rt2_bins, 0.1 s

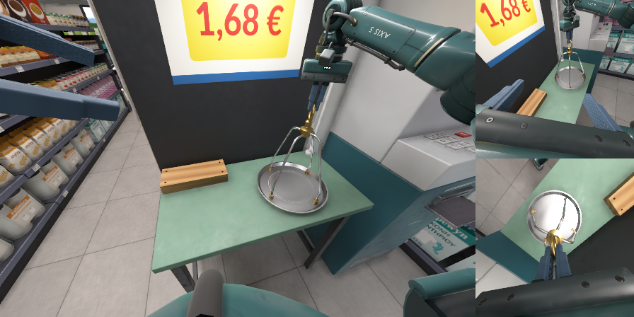R 559 -312 356, 0 1 -100, 40 91 1, 7. L 343 129 487, 57 -69 -45, -82 -46 -34, 110. Base. Camera 115 -13 527, 78 -11 -61, -14 -99 0

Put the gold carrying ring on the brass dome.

0 128 128 127 128 128 128 255 129 126 126 128 129 128 0 128 128 128
